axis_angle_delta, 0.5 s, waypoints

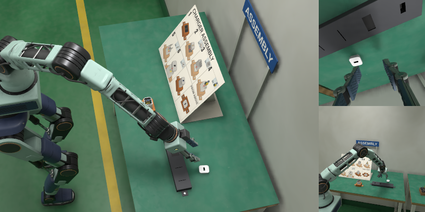R 649 -380 84, 55 -7 -83, 15 99 1, 53. Base. Camera 311 -1009 1508, 15 51 -85, 97 -22 4

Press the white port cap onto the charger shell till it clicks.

position: 2.3 -5.1 -2.9; rotation: -0.15 -0.49 -0.86 2.1
base: 0.0 0.0 0.0
